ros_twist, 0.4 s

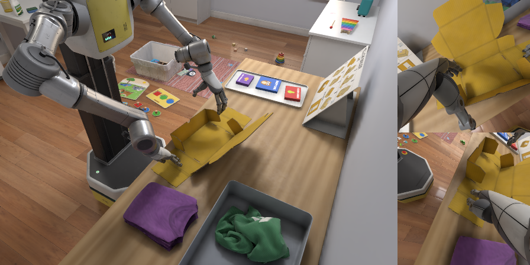R 546 -348 799, -8 -33 -94, 21 92 -34, 40, tips 30 104 101, 29 155 105, 5 165 110, -18 153 110. L 567 24 889, -21 -14 -97, -98 9 20, 104, tips 8 20 127, 25 -123 129, 6 -123 130, -12 -123 126. Base. Camera 1021 -849 1633, -36 64 -68, 87 49 0

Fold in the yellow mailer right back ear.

right_twist: {linear: {x: -0.001, y: 0.004, z: -0.028}, angular: {x: 0.00, y: 0.00, z: 0.00}}
right_gripper: {position: 0.040}
right_thumb: {thumb_x: 0.000, thumb_y: 0.000, thumb_z: 0.000}
right_index: {index_x: 0.000, index_y: 0.000, index_z: 0.000}
right_middle: {middle_x: 0.000, middle_y: 0.000, middle_z: 0.000}
right_ring: {ring_x: 0.000, ring_y: 0.000, ring_z: 0.000}
left_twist: {linear: {x: -0.002, y: -0.047, z: 0.009}, angular: {x: 0.26, y: 0.06, z: -0.42}}
left_gripper: {position: 0.104}
left_thumb: {thumb_x: 0.000, thumb_y: 0.000, thumb_z: 0.000}
left_index: {index_x: 0.000, index_y: 0.000, index_z: 0.000}
left_middle: {middle_x: 0.000, middle_y: 0.000, middle_z: 0.000}
left_ring: {ring_x: 0.000, ring_y: 0.000, ring_z: 0.000}
cmd_vel: {linear: {x: 0.000, y: 0.000}, angular: {z: 0.000}}
